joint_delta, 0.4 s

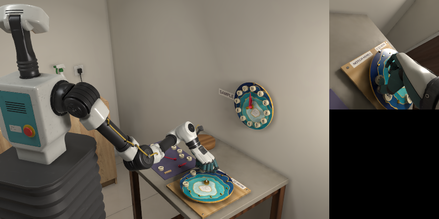R joints 17 25 67 -13 -92 99, 399 -538 848, 0 0 -100, -31 -95 0, 23, tips 17 20 107, 17 73 108, 7 43 73, -10 40 64, -21 40 56. Torso joints 440. Base. Camera -821 -797 1729, 85 32 -41, 34 -94 -4

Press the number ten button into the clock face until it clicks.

R504498466498529506499t500500500i500500500m500500501r500500501l500500503 B500500500
